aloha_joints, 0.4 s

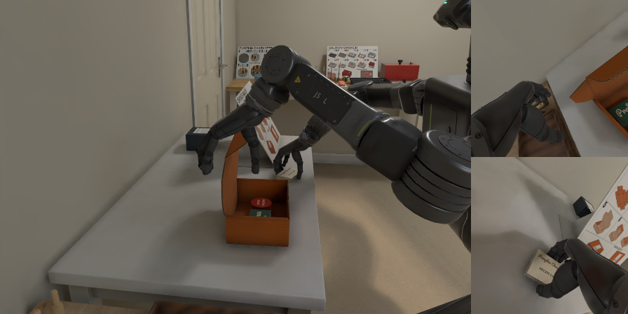R joints 75 67 -86 124 37 -81 91, 453 -305 816, 0 0 -100, 89 -45 0, 62, tips 15 6 125, 21 85 126, 4 82 125, -12 85 122, -27 85 110. L joints 101 47 -72 93 70 -84 41, 584 231 1051, 0 0 -100, -100 6 0, 79, tips 15 0 124, 21 -94 126, 4 -94 125, -13 -94 121, -28 -95 107. Torso joints 231. Base. Camera 492 924 1330, 11 -93 -35, -99 -12 -1
[1.758, 0.812, -1.254, 1.626, 1.215, -1.466, 0.723, 0.83, 0.015, 0.000, 0.124, 0.021, -0.094, 0.126, 0.004, -0.094, 0.125, -0.013, -0.094, 0.121, -0.028, -0.095, 0.107, 1.315, 1.161, -1.505, 2.171, 0.650, -1.415, 1.586, 0.64, 0.015, 0.006, 0.125, 0.021, 0.085, 0.126, 0.004, 0.082, 0.125, -0.012, 0.085, 0.122, -0.027, 0.085, 0.110, 0.231, 0.000, 0.000, 0.000]

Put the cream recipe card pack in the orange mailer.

[1.758, 0.811, -1.254, 1.626, 1.215, -1.466, 0.723, 0.83, 0.015, 0.001, 0.125, 0.021, -0.094, 0.126, 0.004, -0.094, 0.125, -0.013, -0.094, 0.122, -0.027, -0.096, 0.107, 1.316, 1.161, -1.505, 2.171, 0.651, -1.415, 1.585, 0.56, 0.015, 0.007, 0.125, 0.021, 0.077, 0.126, 0.004, 0.079, 0.124, -0.012, 0.077, 0.122, -0.028, 0.090, 0.109, 0.231, 0.000, 0.000, 0.000]
